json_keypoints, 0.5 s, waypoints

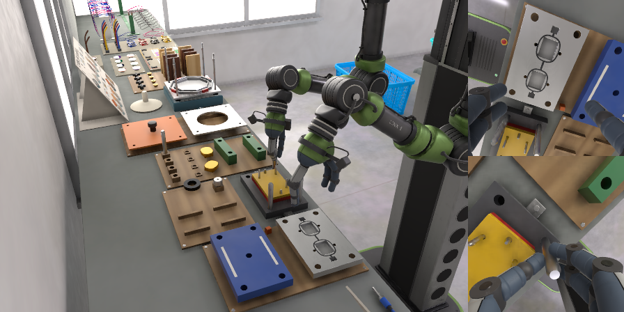R 415 -150 79, -6 -9 -99, -64 -76 11, 2, tips 0 -9 145, 12 11 146, -12 9 146. L 467 165 166, 0 0 -100, 97 26 0, 87, tips 0 53 145, 12 -51 147, -12 -51 147. Base. Camera 884 830 737, -28 -81 -52, -94 34 -3
{"right": {"points": [421.9, -138.3, 198.3, 422.2, -141.2, 77.8, 408.1, -157.9, 80.2], "thumb": [0.0, -8.8, 145.0], "index": [11.5, 11.4, 146.1], "middle": [-11.5, 9.0, 146.0]}, "left": {"points": [467.5, 165.0, 286.4, 519.0, 178.5, 166.3, 415.5, 151.0, 166.6], "thumb": [0.0, 52.8, 145.0], "index": [11.5, -51.4, 146.7], "middle": [-11.5, -51.4, 146.7]}, "base": [0.0, 0.0, 0.000]}

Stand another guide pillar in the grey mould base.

{"right": {"points": [421.8, -138.8, 199.9, 423.6, -139.8, 79.2, 406.3, -160.3, 82.1], "thumb": [0.0, -11.9, 145.1], "index": [11.5, 14.3, 146.1], "middle": [-11.5, 12.1, 146.0]}, "left": {"points": [467.4, 165.0, 286.5, 519.2, 178.6, 166.4, 415.1, 150.9, 166.7], "thumb": [0.0, 52.9, 145.0], "index": [11.5, -51.2, 146.7], "middle": [-11.5, -52.0, 146.6]}, "base": [-0.2, -0.1, 0.000]}
